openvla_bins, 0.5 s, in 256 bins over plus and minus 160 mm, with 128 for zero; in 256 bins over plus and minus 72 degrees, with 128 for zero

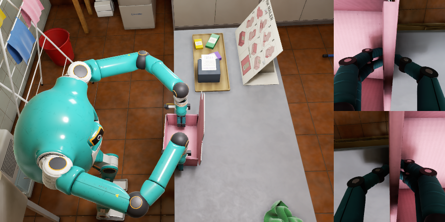R 67 245 1454, 7 53 84, 3 -85 53, 4, tips 0 -6 144, 12 15 146, -12 14 146. L 77 50 1580, 6 61 79, 9 -79 60, 15, tips 0 14 143, 12 -18 145, -12 -18 145. Base. Camera 1386, -7 -54 -84

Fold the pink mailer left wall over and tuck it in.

128 128 128 128 128 128 0 128 128 128 128 128 128 128 128 128 128 128 128 127 128 128 0 128 125 127 128 130 128 128 130 128 128 128 128
